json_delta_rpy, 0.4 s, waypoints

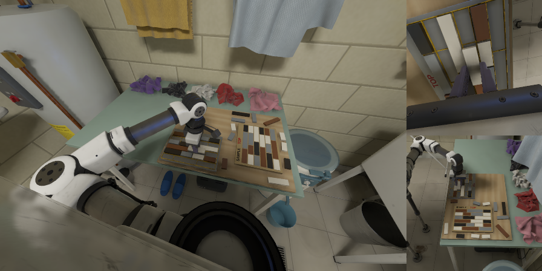R 570 163 837, 0 0 -100, -100 -8 0, 22. Base. Camera 244 24 1324, 62 20 -76, 31 -95 0

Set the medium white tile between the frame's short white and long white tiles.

{"arm": {"position": {"x": 0.3, "y": -0.1, "z": -14.1}, "rotation": {"roll": 0.0, "pitch": 0.0, "yaw": -0.2}, "grip": 0.00}, "base": {"forward": -0.1, "left": -0.1, "turn_left": 0.0}}
